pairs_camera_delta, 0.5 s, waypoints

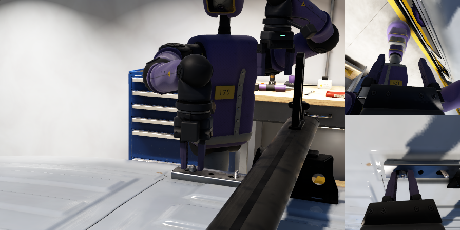R 39 93 877, -2 98 20, 97 6 -23, 21. L 244 -106 1083, -2 98 20, -91 7 -41, 68. Camera 1295, 2 -98 -20

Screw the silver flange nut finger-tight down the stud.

R: position x=+1 y=+0 z=+0 rotation rx=-0.4 ry=+7.1 rz=+1.4 grip=-21
